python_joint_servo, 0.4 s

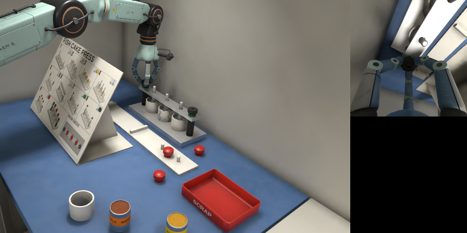R joints -12 61 33 -1 80 -169, 672 140 121, -1 0 -100, -100 -1 1, 26, tips 0 -21 145, 18 11 145, -18 11 145. Torso joints 295. Base. Camera -19 -799 595, 60 65 -47, 76 -64 9
arm.servo_j([-0.203, 1.071, 0.572, -0.021, 1.396, -2.944])
arm.gripper.move(0.026)
arm.move_thumb(0.000, -0.021, 0.145)
arm.move_index(0.018, 0.011, 0.145)
arm.move_middle(-0.018, 0.011, 0.145)
torso.move(0.295)
base.move(0.000, 0.000, 0.000)

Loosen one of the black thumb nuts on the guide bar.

arm.servo_j([-0.201, 1.070, 0.571, -0.019, 1.396, -2.727])
arm.gripper.move(0.040)
arm.move_thumb(0.000, -0.029, 0.146)
arm.move_index(0.026, 0.016, 0.146)
arm.move_middle(-0.026, 0.015, 0.146)
